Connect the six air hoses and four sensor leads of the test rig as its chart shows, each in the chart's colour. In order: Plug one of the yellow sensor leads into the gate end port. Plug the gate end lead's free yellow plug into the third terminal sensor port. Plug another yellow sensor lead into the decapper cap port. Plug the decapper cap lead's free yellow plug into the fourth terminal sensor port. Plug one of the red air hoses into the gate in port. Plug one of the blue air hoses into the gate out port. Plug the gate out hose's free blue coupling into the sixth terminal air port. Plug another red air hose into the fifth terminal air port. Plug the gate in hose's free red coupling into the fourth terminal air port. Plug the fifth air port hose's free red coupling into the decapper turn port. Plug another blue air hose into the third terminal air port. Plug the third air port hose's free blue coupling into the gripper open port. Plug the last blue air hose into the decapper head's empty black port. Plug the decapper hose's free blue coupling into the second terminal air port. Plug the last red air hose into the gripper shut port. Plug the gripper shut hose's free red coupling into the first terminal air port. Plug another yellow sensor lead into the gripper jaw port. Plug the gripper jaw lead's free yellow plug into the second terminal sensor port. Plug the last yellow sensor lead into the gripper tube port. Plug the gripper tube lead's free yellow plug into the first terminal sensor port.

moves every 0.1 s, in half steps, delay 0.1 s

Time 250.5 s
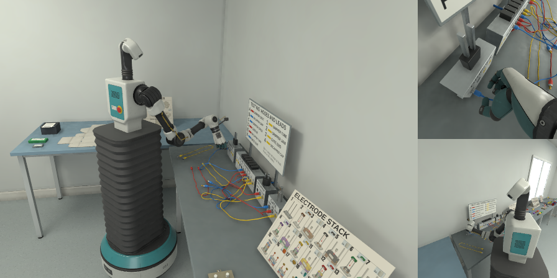C521 R531688703521588543543531416013t517527606i518567608m506543575r490540566l479539559e447660655

R465492481494422492500
R465494481494422490500
R465498481496422490500
R465498481496422490500
R465500481498422488500
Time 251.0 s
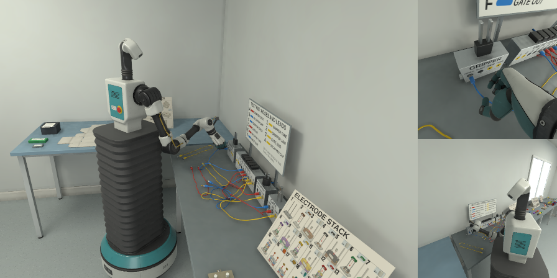C521 R523688699498589545588523458013t517527606i518567608m506543575r490540566l479539559e443664634

R463500483500424488500
R463500483502424490500
R465500483502424490500
R465502483504422490500
R465502485506422490500
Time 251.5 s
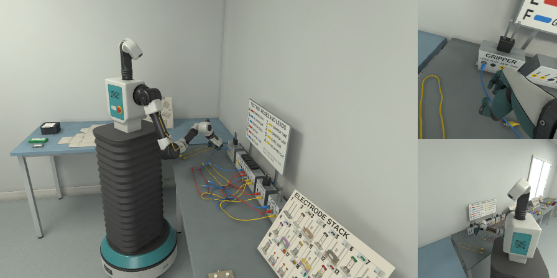C521 R514688694480591537597514520013t517527606i518567608m506543575r490540566l479539559e448658609

R465500485508424492500
R467500485508424492500
R467500485508426494500
R470502487508430494500
R474500489508440496500
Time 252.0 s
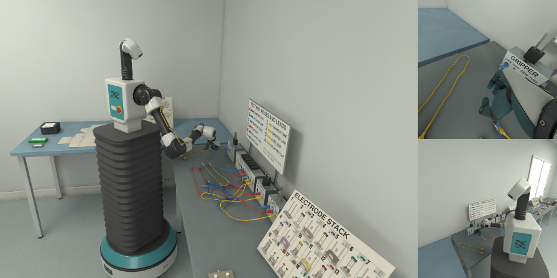C521 R504689690465591523563504578013t517527606i518567608m506543575r490540566l479539559e459643593

R476500491508448498500
R476500489506464500500
R474500489502476500500
R480500491
R488498496500496500500
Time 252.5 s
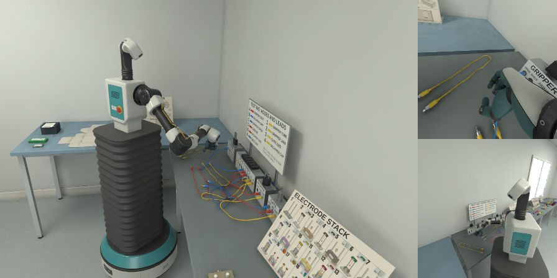C521 R498690687461590516539500592013t517527606i518567608m506543575r490540566l479539559e464637590

hold
hold
hold
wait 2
R500500504
hold
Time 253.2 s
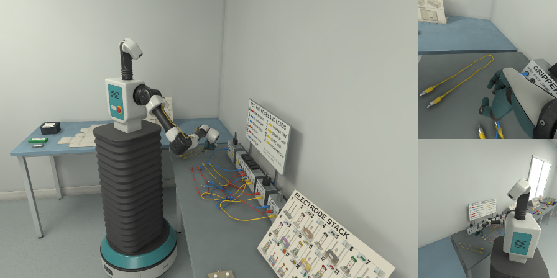C521 R498690686461590516538500593013t517527606i518567608m506543575r490540566l479539559e464637590

hold
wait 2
B498498500
B496495500
B493491500
B489487501
